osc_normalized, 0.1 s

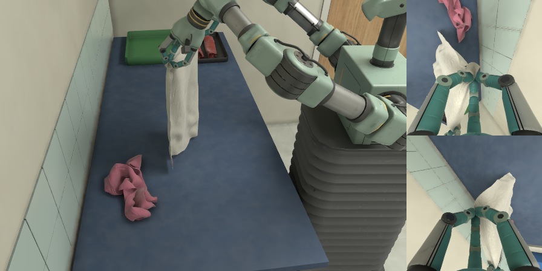R 591 -190 415, 54 -17 -83, -33 86 -39, 0, tips 0 -4 146, 8 4 146, -7 7 146. L 662 34 417, 54 -16 -83, 76 51 39, 2, tips 0 10 144, 7 -5 143, -7 -5 143. Base. Camera 559 990 874, 0 -80 -61, -100 0 0

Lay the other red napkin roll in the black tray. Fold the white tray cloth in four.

[0.009, -0.015, -0.001, 0.000, 0.000, 0.000, 0.29, 0.000, 0.000, 0.000, 0.000, 0.000, 0.000, 0.000, 0.000, 0.000, 0.004, -0.013, -0.003, 0.003, -0.001, 0.005, 1.00, 0.000, 0.000, 0.000, 0.000, 0.000, 0.000, 0.000, 0.000, 0.000, 0.000, 0.000, 0.000]
